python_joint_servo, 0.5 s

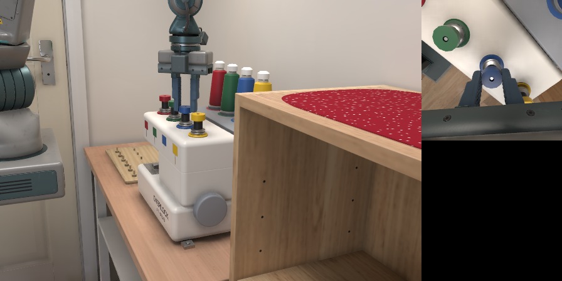R joints 65 16 38 111 -12 57 -71, 430 -233 973, 0 0 -100, 77 -64 0, 27. Torso joints 449. Camera 114 -1116 1160, 38 88 -27, 92 -39 2
arm.servo_j([1.128, 0.287, 0.668, 1.930, -0.213, 0.993, -1.237])
arm.gripper.move(0.027)
torso.move(0.449)

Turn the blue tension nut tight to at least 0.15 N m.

arm.servo_j([0.990, 0.258, 0.500, 1.936, -0.153, 0.975, -0.201])
arm.gripper.move(0.000)
